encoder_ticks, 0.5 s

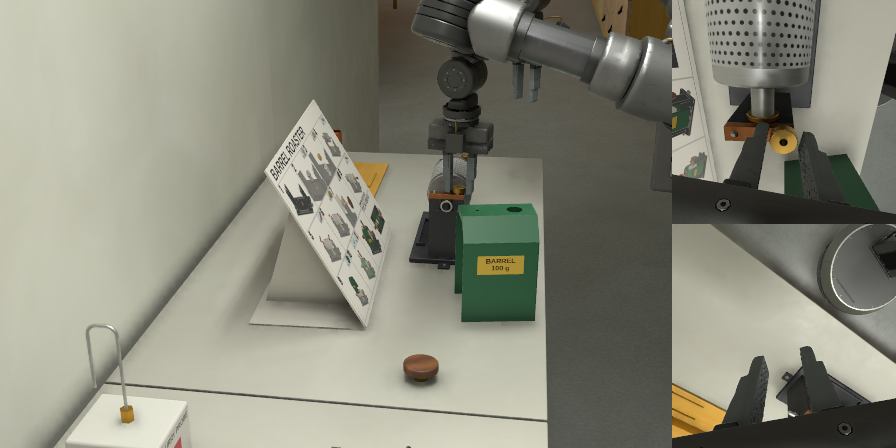R joints 129 39 -119 124 -70 22 110, 442 -270 242, 0 0 -100, -88 48 0, 31. L joints 109 12 -110 109 -69 13 97, 475 93 154, 0 1 -100, -100 -3 0, 29. Torso joints 838. Base. Camera 4 1678 754, 39 -84 -38, -91 -41 -3
3511,2486,691,3461,1247,2303,3303,31,3290,2190,795,3284,1257,2192,3150,29,838,0,0,2048

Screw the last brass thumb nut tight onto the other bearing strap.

3511,2487,691,3463,1248,2302,3304,31,3279,2197,812,3287,1244,2182,3489,21,839,0,0,2048
